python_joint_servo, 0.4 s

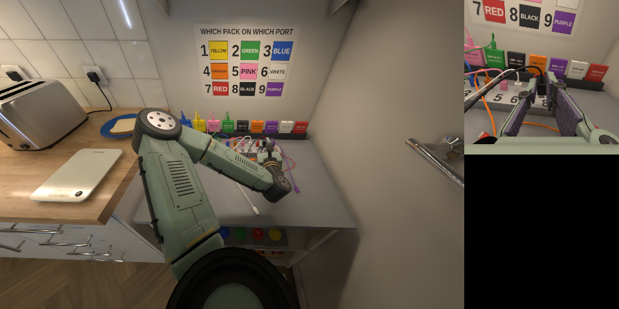R joints -36 108 116 138 -4 -95 51, 748 -134 91, 99 -1 -13, 0 -99 14, 16. Torso joints 597. Base. Head 1 45. Camera 238 1 529, 71 1 -70, 1 -100 0
arm.servo_j([-0.628, 1.877, 2.028, 2.417, -0.061, -1.650, 0.886])
arm.gripper.move(0.016)
torso.move(0.597)
base.move(0.000, 0.000, 0.000)
head.move(0.010, 0.777)

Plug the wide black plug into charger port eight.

arm.servo_j([-0.532, 1.869, 2.110, 2.291, -0.005, -1.627, 0.956])
arm.gripper.move(0.000)
head.move(0.008, 0.778)
